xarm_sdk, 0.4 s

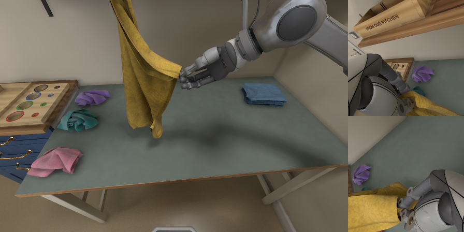R 473 -20 1145, -21 92 -32, 66 -11 -74, 0, tips 21 61 127, 29 66 137, 6 48 130, -11 52 131. L 514 121 1318, 0 0 -100, -66 -75 0, 0, tips 19 -51 131, 23 -66 136, 5 -59 135, -12 -55 131. Base. Head 0 46. Camera 135 -1 1347, 69 0 -72, 0 -100 0
right.set_servo_cartesian([472.7, -20.3, 1145.4, -113.6, -36.2, 27.2])
right.set_gripper_position(0)
right.move_thumb(21.0, 61.5, 127.1)
right.move_index(29.5, 65.6, 137.3)
right.move_middle(5.5, 48.3, 130.4)
right.move_ring(-11.1, 52.3, 131.5)
left.set_servo_cartesian([514.4, 120.6, 1318.0, -179.8, 0.0, -41.6])
left.set_gripper_position(0)
left.move_thumb(18.9, -51.3, 131.0)
left.move_index(23.0, -65.6, 136.5)
left.move_middle(5.2, -59.1, 134.9)
left.move_ring(-11.5, -54.5, 131.3)
base.move(0.0, 0.0, 0.0)
head.move(0.1, 45.9)

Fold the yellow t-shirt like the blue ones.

right.set_servo_cartesian([478.6, -43.8, 1168.0, -127.5, -37.8, 44.5])
right.move_thumb(21.9, 79.0, 116.2)
right.move_index(20.5, 37.0, 124.9)
right.move_ring(-11.1, 52.7, 131.5)
left.set_servo_cartesian([513.0, 125.7, 1312.8, -179.9, -0.3, -53.0])
left.move_thumb(22.0, -78.3, 116.0)
left.move_index(21.2, -39.0, 124.7)
left.move_middle(5.5, -49.0, 129.7)
base.move(-0.1, 0.1, 0.0)
